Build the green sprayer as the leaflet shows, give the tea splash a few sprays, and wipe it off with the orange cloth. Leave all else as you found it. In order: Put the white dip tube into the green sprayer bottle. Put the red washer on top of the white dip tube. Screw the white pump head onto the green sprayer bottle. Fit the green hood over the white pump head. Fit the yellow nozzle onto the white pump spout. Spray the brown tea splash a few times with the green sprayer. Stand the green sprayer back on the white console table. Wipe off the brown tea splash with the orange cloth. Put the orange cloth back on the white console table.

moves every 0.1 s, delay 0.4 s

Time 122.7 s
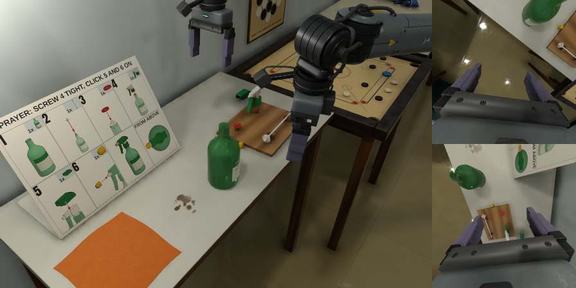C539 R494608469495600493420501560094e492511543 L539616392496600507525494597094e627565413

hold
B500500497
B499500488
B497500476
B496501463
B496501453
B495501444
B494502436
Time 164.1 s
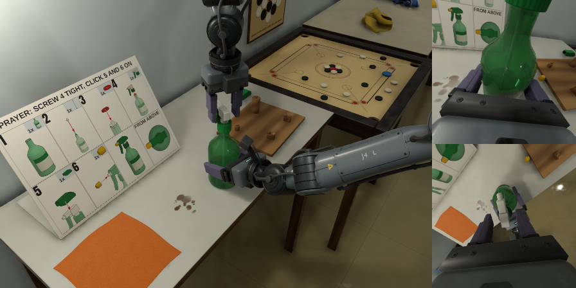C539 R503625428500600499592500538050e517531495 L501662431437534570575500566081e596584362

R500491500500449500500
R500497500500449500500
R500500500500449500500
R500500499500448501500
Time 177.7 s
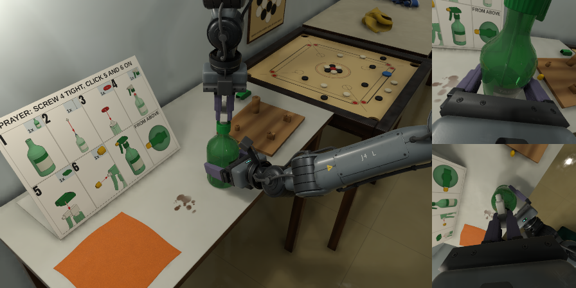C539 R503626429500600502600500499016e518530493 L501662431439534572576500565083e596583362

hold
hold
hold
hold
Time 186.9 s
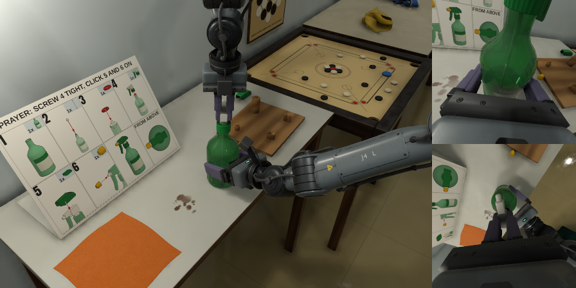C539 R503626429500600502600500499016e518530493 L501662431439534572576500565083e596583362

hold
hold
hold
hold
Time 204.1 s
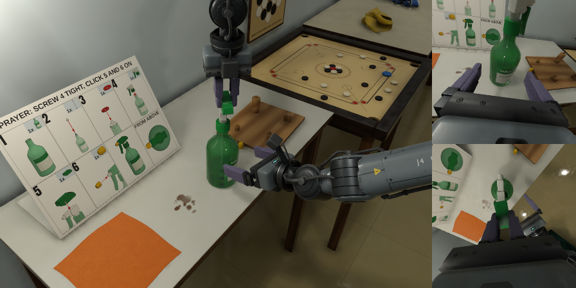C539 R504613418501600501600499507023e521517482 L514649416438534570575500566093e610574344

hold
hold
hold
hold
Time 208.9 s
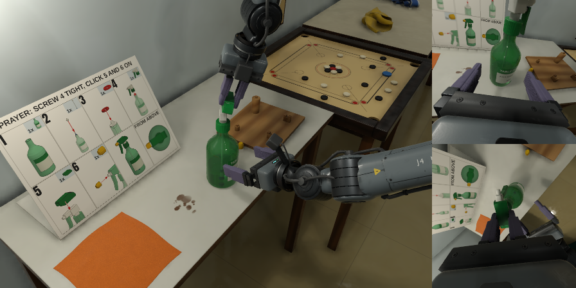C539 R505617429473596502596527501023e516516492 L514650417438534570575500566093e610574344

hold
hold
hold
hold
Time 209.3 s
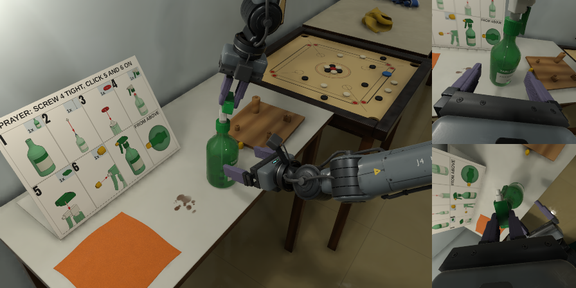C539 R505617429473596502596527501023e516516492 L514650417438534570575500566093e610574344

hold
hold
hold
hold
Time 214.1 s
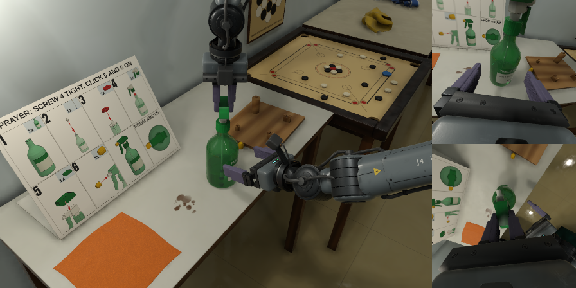C539 R503620429499600502600501500023e516520493 L514650417438534570575500566093e610574344

hold
hold
hold
hold
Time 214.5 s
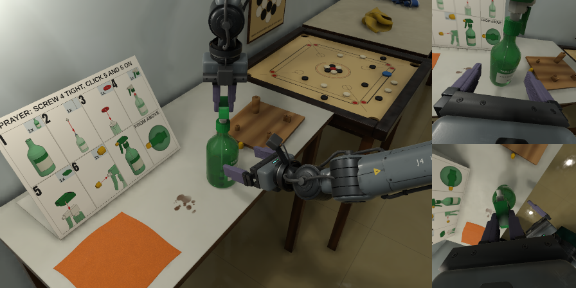C539 R503620429499600502600501500023e516520493 L514650417438534570575500566093e610574344

hold
hold
hold
hold
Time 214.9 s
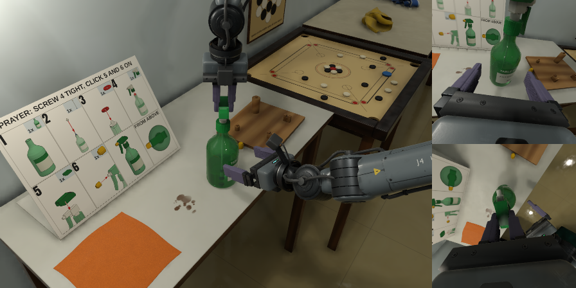C539 R503620429499600502600501500023e516520493 L514650417438534570575500566093e610574344

hold
hold
R500505500
R500511500
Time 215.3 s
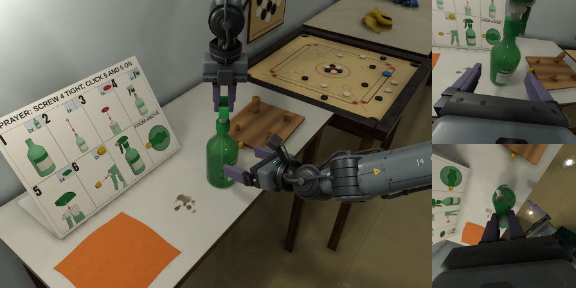C539 R503620429499600502600501500023e516520493 L514650417438534570575500566093e610574344

R501512500
R501511501
R502512501
R502516502
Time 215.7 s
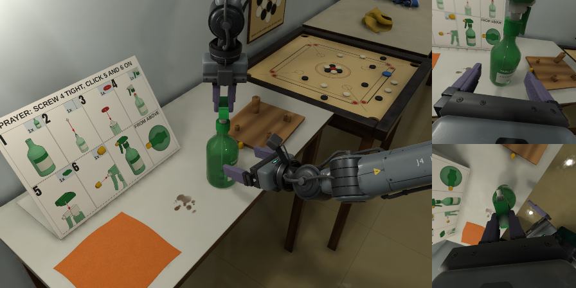C539 R503621429499600502600501500023e517520492 L514650417438534570575500566093e610574344

R502516502
R502515502
R502510502
R502504502
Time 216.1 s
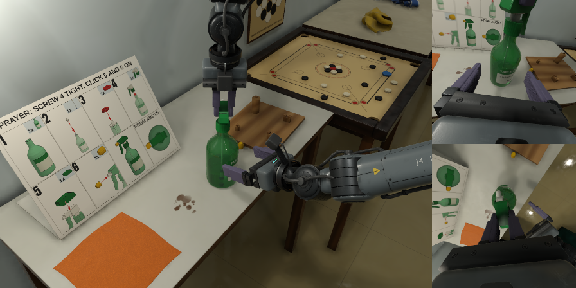C539 R503624429499600502600501500023e517522492 L513649417438534570575500566093e610574344

R501498501
R501493501
R500492500
hold
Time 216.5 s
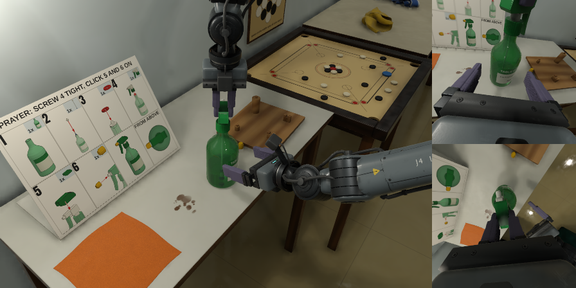C539 R503624429499600502600501500023e517522492 L513650417438534570575500566093e610574344

hold
R500500500
hold
hold
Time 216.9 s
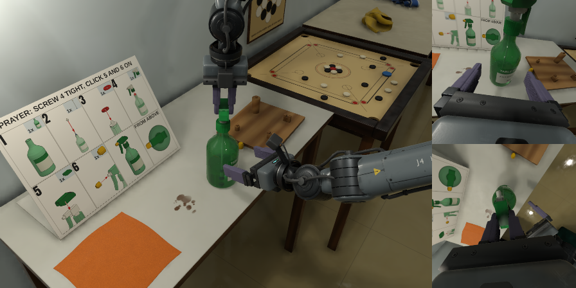C539 R503622429499600502600501500023e516521493 L514649417438534570575500566093e610574344

hold
hold
hold
hold
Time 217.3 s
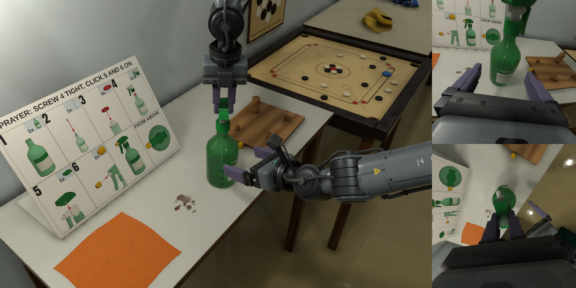C539 R503622429499600502600501500023e516521493 L514649417438534570575500566093e610574344

hold
hold
hold
hold
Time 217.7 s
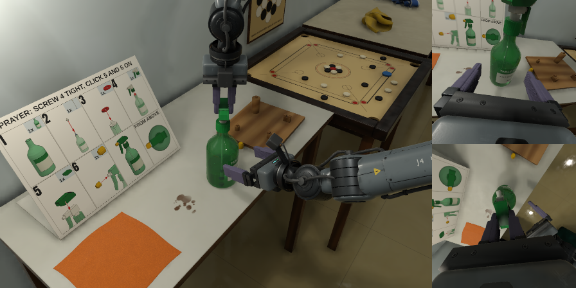C539 R503622429499600502600501500023e516521493 L514650417438534570575500566093e610574344

hold
hold
hold
hold
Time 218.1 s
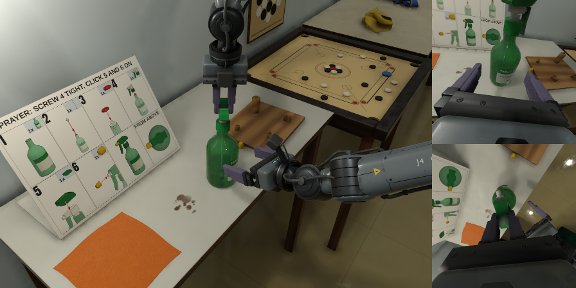C539 R503622429499600502600501500023e516521493 L514650417438534570575500566093e610574344

hold
hold
hold
hold
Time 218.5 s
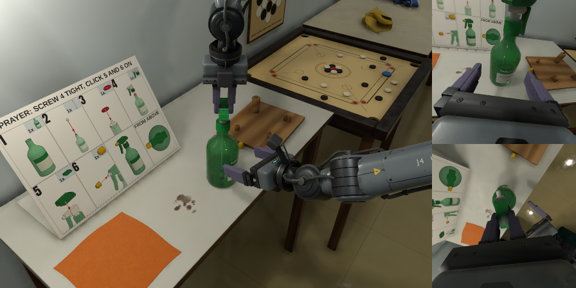C539 R503622429499600502600501500023e516521493 L514650417438534570575500566093e610574344

hold
hold
hold
hold
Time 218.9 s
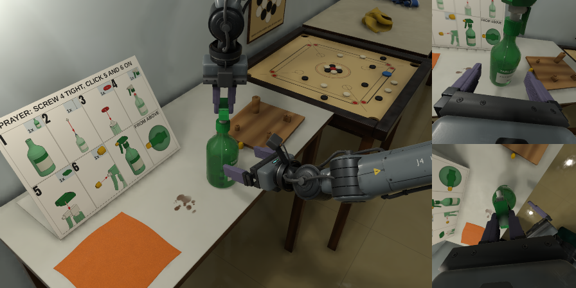C539 R503622429499600502600501500023e516521493 L514650417438534570575500566093e610574344

hold
hold
hold
hold
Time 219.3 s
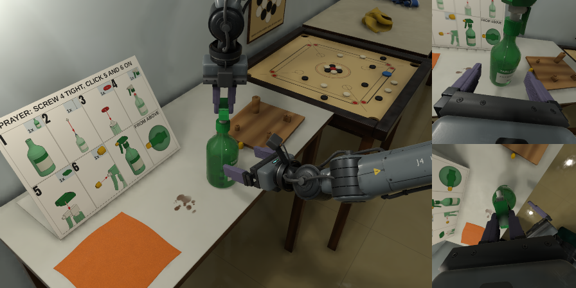C539 R503622429499600502600501500023e516521493 L514650417438534570575500566093e610574344

hold
hold
hold
hold
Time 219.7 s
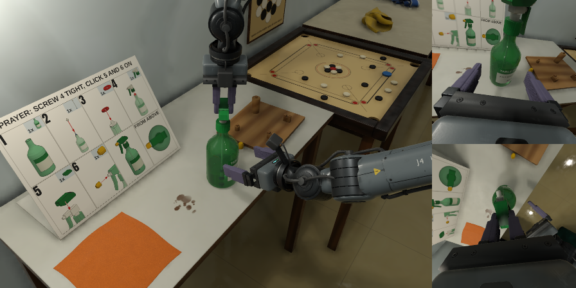C539 R503622429499600502600501500023e516521493 L514650417438534570575500566093e610574344

hold
hold
hold
hold
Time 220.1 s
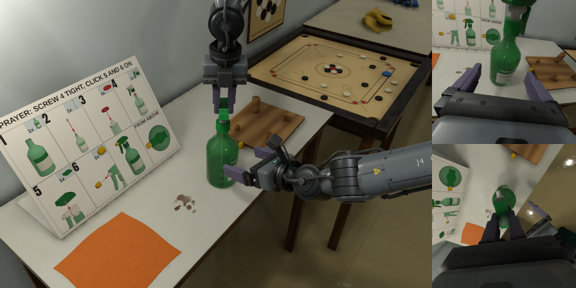C539 R503622429499600502600501500023e516521493 L514650417438534570575500566093e610574344

hold
hold
hold
hold
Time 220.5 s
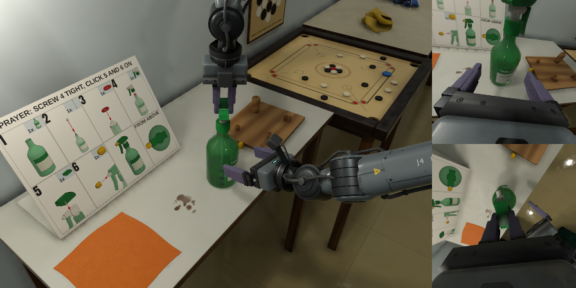C539 R503622429499600502600501500023e516521493 L514650417438534570575500566093e610574344

hold
hold
hold
hold
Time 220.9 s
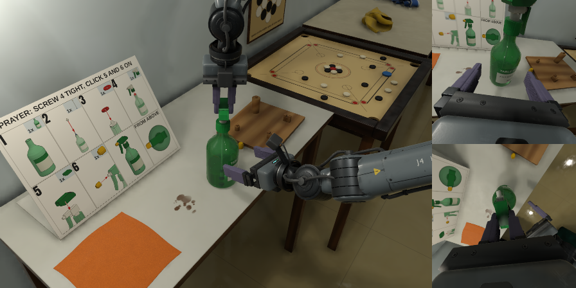C539 R503622429499600502600501500023e516521493 L514650417438534570575500566093e610574344

hold
hold
hold
hold
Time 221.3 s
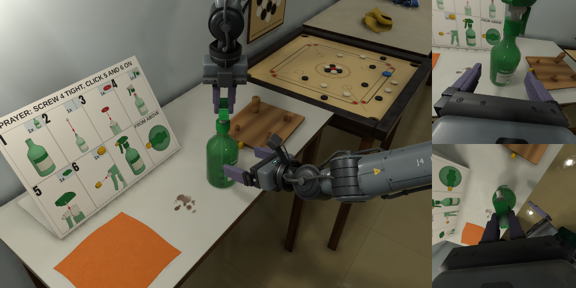C539 R503622429499600502600501500023e516521493 L514650417438534570575500566093e610574344

hold
hold
hold
hold
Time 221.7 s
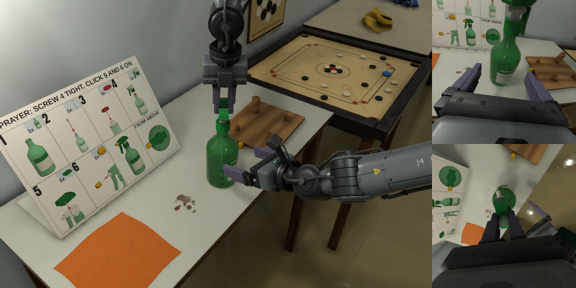C539 R503622429499600502600501500023e516521493 L514650417438534570575500566093e610574344

hold
hold
hold
hold
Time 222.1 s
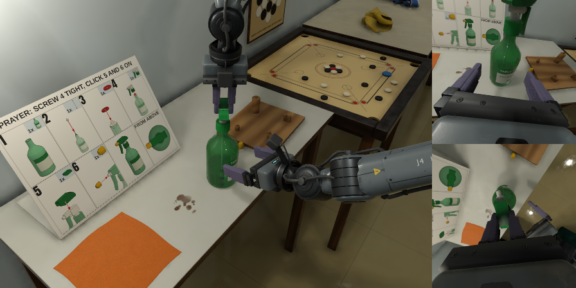C539 R503622429499600502600501500023e516521493 L514650417438534570575500566093e610574344

hold
hold
R500505500499500499500
R501509500498500499500
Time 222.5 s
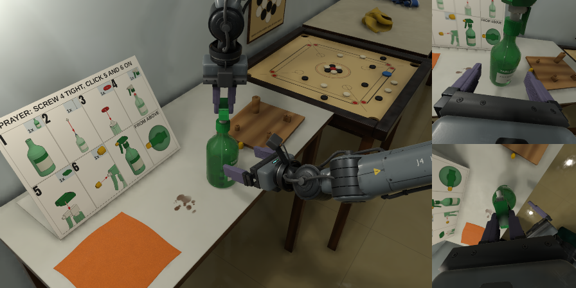C539 R503622429499600502600501500023e516521493 L514650417438534570575500566093e610574344

R501511501498500500500
R501511501
R501515501
R502518501
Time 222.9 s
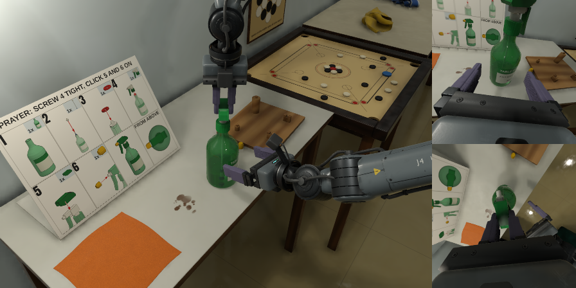C539 R503623429500600501600500500023e516522494 L514650416438534570575500566093e610574344

R502519502
R502518502
R502512502
R502506501
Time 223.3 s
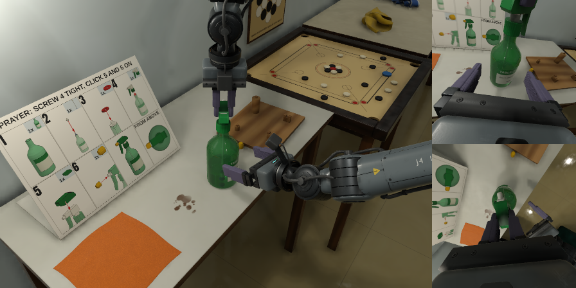C539 R503624429500600501600500500023e516523493 L513649416438534570575500566093e610574344

R501499501
R500493500
R499492500
R498494499
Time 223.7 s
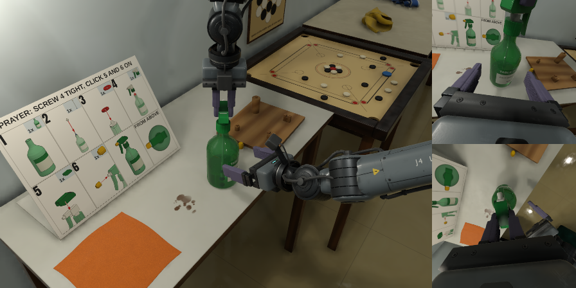C539 R503624429500600500600500500023e516523494 L514650417438534570575500566093e610574344

hold
hold
hold
hold
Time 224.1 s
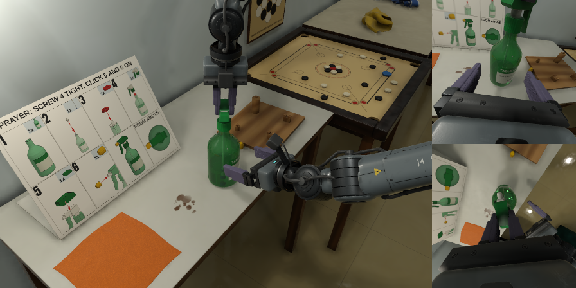C539 R503622429500600500600500500023e516522495 L514649417438534570575500566093e610574344

hold
hold
hold
hold
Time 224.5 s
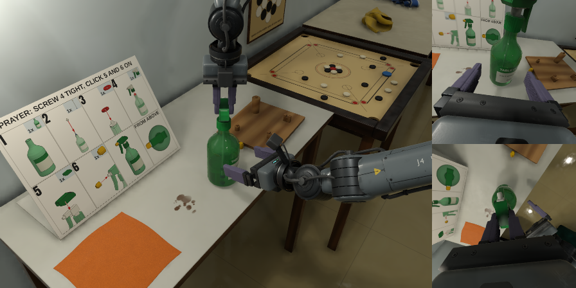C539 R503622429500600500600500500023e516522495 L514649417438534570575500566093e610574344

hold
hold
hold
hold
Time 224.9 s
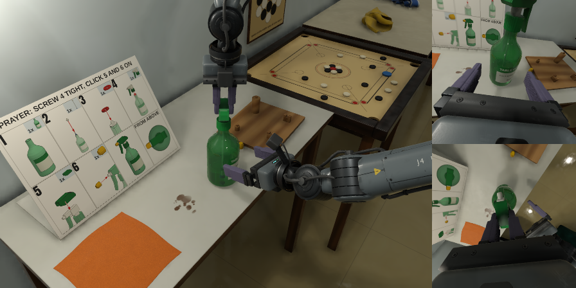C539 R503622429500600500600500500023e516522495 L514650417438534570575500566093e610574344

hold
hold
hold
hold
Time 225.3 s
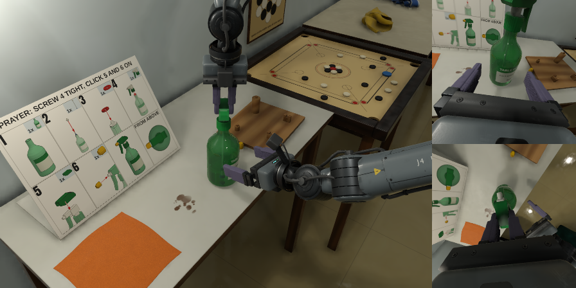C539 R503622429500600500600500500023e516522495 L514650417438534570575500566093e610574344

hold
hold
hold
hold
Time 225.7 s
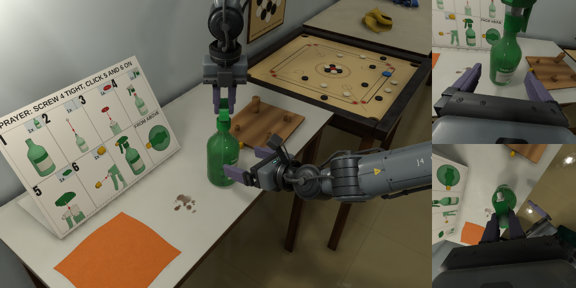C539 R503622429500600500600500500023e516522495 L514650417438534570575500566093e610574344

hold
hold
hold
hold
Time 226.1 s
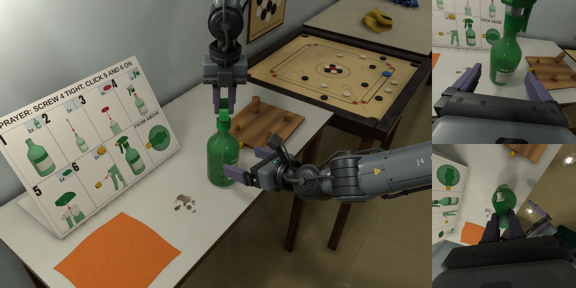C539 R503622429500600500600500500023e516522495 L514650417438534570575500566093e610574344

hold
hold
hold
hold
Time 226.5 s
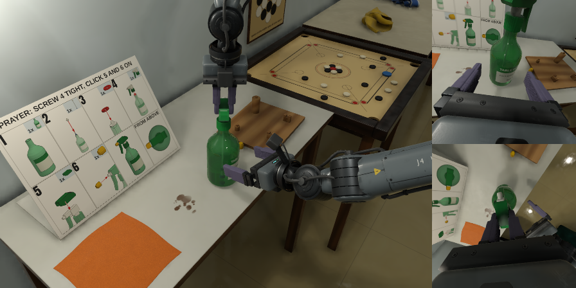C539 R503622429500600500600500500023e516522495 L514650417438534570575500566093e610574344

hold
hold
hold
hold
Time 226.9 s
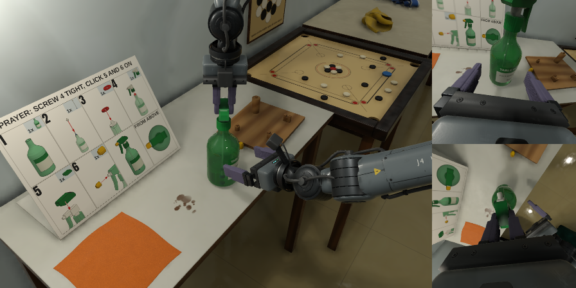C539 R503622429500600500600500500023e516522495 L514650417438534570575500566093e610574344

hold
hold
hold
R500501500
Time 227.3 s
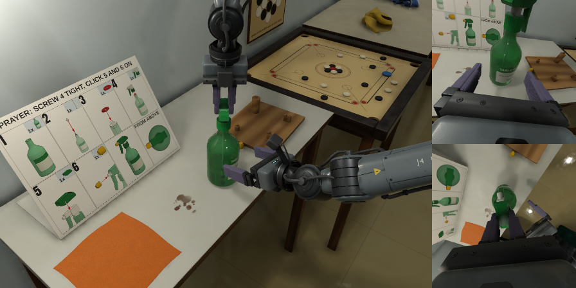C539 R503622429500600500600500500023e516522495 L514650417438534570575500566093e610574344

R500503500
R500504500
R499503500
R499500500
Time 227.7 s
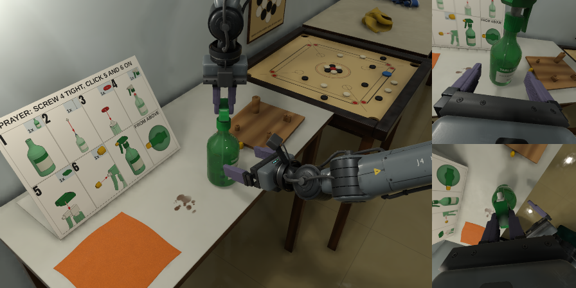C539 R503622429500600500600500500023e516522495 L514650417438534570575500566093e610574344

Re500495499
hold
hold
hold
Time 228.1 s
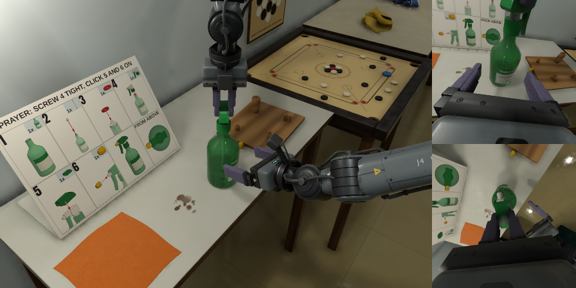C539 R503624429500600500600500500023e516523494 L514650417438534570575500566093e610574344

hold
hold
hold
R500499500
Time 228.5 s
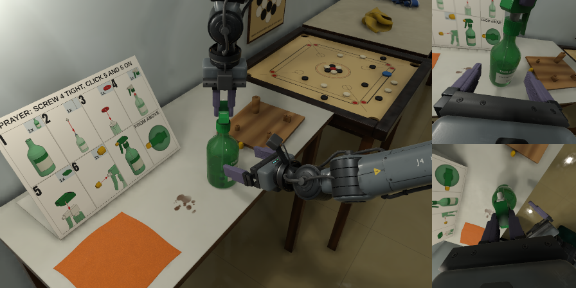C539 R503624429500600500600500500023e516522494 L514650417438534570575500566093e610574344

hold
hold
hold
hold
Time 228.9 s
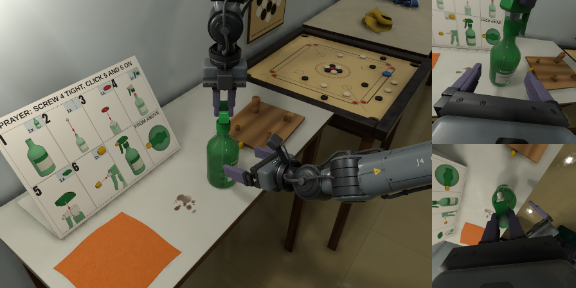C539 R503624429500600500600500500023e516522494 L514650417438534570575500566093e610574344

hold
hold
hold
hold
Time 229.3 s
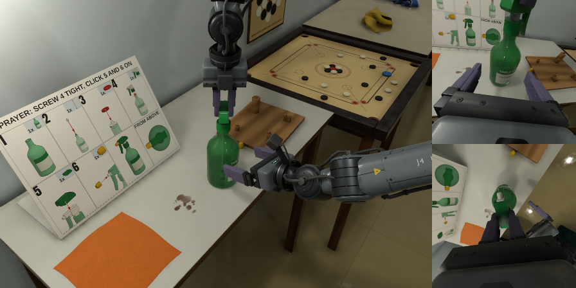C539 R503624429500600500600500500023e516522494 L514650417438534570575500566093e610574344

hold
hold
hold
hold
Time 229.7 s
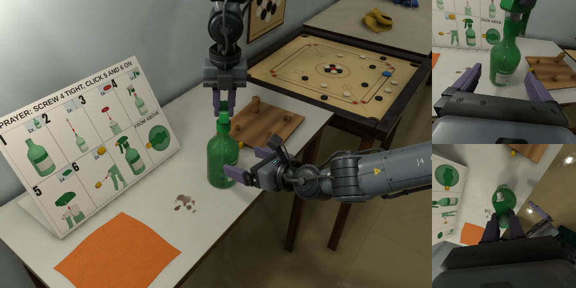C539 R503624429500600500600500500023e516522494 L514650417438534570575500566093e610574344

hold
hold
hold
hold
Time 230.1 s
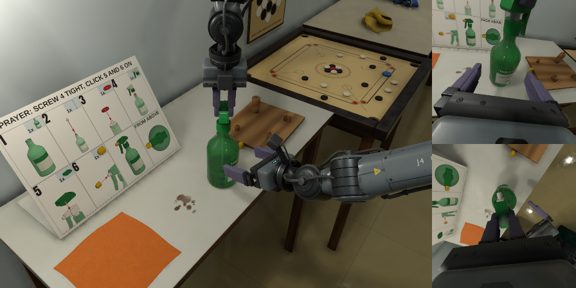C539 R503624429500600500600500500023e516522494 L514650417438534570575500566093e610574344

hold
hold
hold
hold
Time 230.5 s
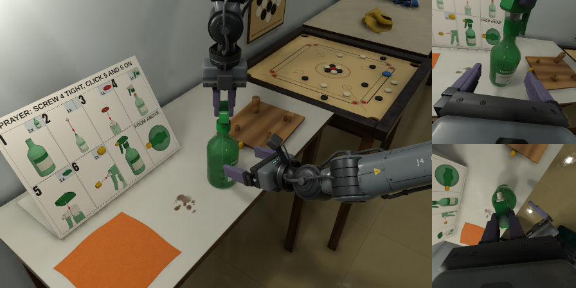C539 R503624429500600500600500500023e516522494 L514650417438534570575500566093e610574344

hold
hold
hold
hold
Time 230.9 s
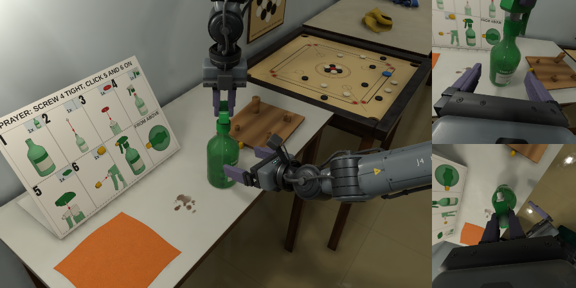C539 R503624429500600500600500500023e516522494 L514650417438534570575500566093e610574344

hold
hold
hold
hold
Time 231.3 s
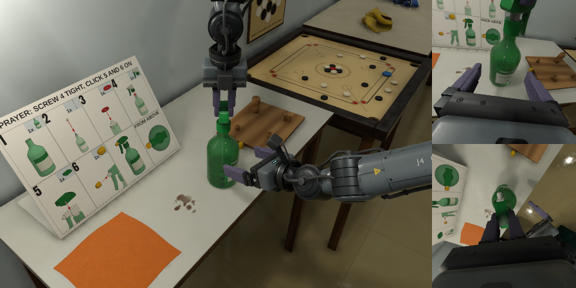C539 R503624429500600500600500500023e516522494 L514650417438534570575500566093e610574344

hold
hold
hold
hold
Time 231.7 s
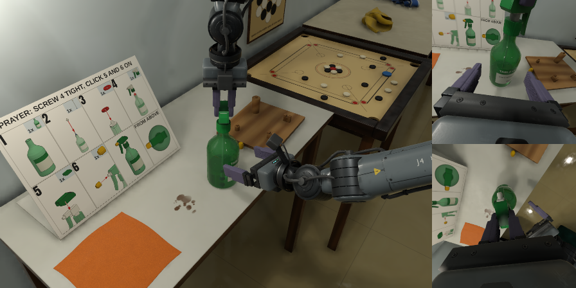C539 R503624429500600500600500500023e516522494 L514650417438534570575500566093e610574344

hold
hold
hold
hold
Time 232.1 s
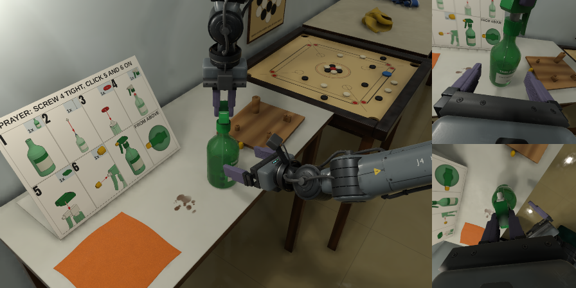C539 R503624429500600500600500500023e516522494 L514650417438534570575500566093e610574344

hold
hold
hold
hold
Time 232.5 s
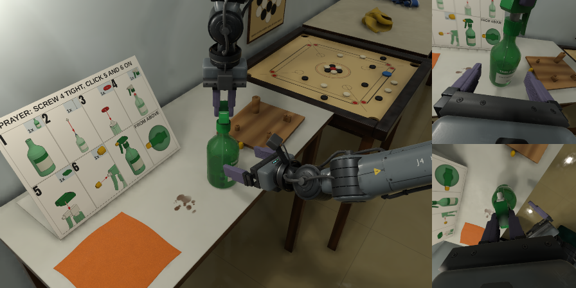C539 R503624429500600500600500500023e516522494 L514650417438534570575500566093e610574344

hold
hold
hold
hold
